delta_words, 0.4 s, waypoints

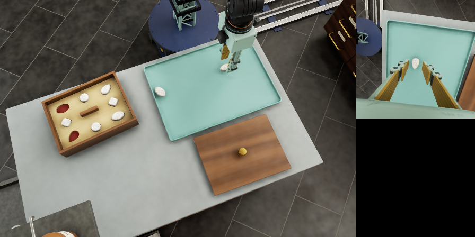R 180 1017 593, 0 100 0, 33 0 -94, 51. Camera 1083, -2 94 33, 100 2 0

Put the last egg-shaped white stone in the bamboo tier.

R down 28
